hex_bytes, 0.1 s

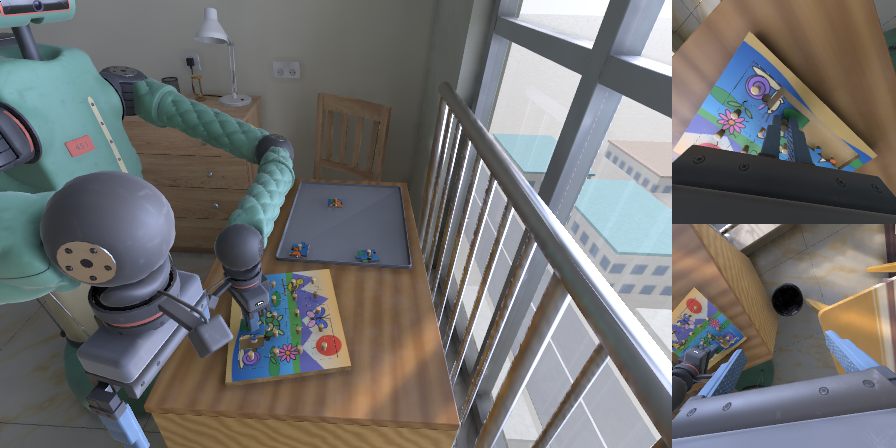R -169 377 237, 0 100 0, -26 0 -96, 110. L -171 640 551, 0 100 0, -62 0 79, 10. Base. Camera 702, 1 56 83, 100 -2 0

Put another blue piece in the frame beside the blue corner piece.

8007F97FC8008008000008067FE805800800800FEE800800800
